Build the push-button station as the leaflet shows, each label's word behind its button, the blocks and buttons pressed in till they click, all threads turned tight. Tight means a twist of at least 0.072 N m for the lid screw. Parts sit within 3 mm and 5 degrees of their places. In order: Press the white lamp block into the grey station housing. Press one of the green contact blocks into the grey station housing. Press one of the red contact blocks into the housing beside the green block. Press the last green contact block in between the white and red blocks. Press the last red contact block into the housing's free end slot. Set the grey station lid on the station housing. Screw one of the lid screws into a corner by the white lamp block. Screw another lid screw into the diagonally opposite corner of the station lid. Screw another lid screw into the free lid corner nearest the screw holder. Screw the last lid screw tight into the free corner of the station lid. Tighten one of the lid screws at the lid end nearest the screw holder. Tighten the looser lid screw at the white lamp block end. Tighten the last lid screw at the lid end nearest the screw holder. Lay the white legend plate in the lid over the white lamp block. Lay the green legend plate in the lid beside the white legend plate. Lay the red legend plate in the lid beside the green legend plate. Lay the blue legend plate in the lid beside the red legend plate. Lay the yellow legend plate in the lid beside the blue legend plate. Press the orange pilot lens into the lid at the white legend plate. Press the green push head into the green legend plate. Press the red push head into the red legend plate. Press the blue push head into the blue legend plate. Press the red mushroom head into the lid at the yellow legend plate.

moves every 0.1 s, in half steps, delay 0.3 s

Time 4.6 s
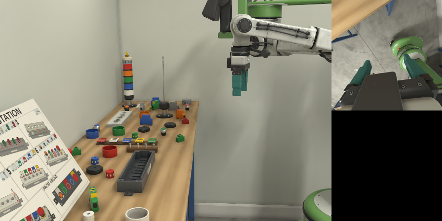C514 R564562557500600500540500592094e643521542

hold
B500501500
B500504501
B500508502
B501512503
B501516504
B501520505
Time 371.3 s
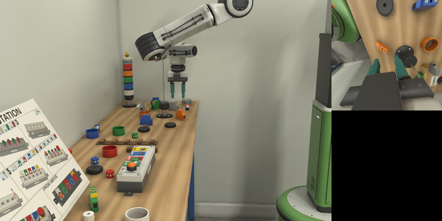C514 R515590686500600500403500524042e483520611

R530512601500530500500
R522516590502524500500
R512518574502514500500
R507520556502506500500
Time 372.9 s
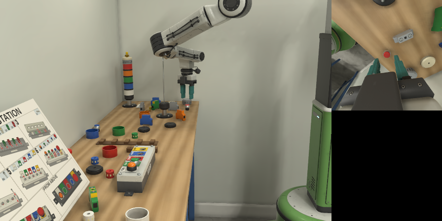C514 R527604726500600500420500559042e496522649

R500522500
R500514500
R500508500
R500504500
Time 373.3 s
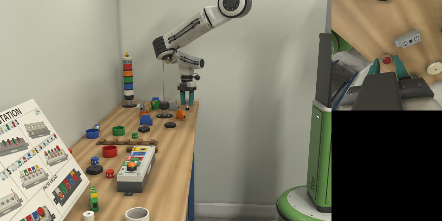C514 R526610726500600500420500559042e498526649

hold
hold
R500498500500500500460
R500498500500500500460
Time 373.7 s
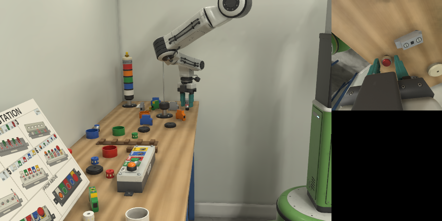C514 R526611726500600500420500560042e498526649

R500500500500500500460
hold
R502500500500500500462
hold
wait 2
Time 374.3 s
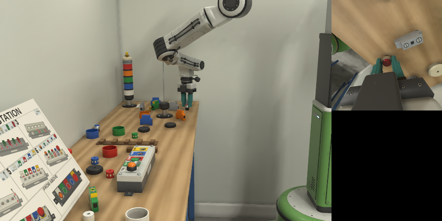C514 R526611726500600500420500559028e498526649

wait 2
R500480500
R500456498
R500436496
R500426488
R495426456500498500500e465476459
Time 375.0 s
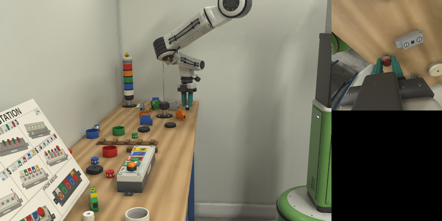C514 R527609726500600500420500560027e497524649

R490436420500496500500
R480452396500494500500
R470466387498494500500
R460476385498494500500
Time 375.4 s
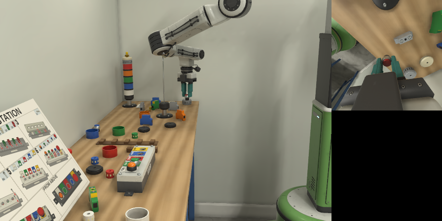C514 R525592717500600501419499558027e489519640

R454482385498492500500
R450486387498492498500
R444488389498492498500e491480374
R442492391498492500500e501480372
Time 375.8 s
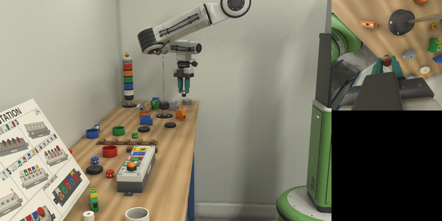C514 R518586696499600501416499555027e481515615

R442494391498490500500
R442494391500490500500
R440494391500490500500
R442494391500490500500
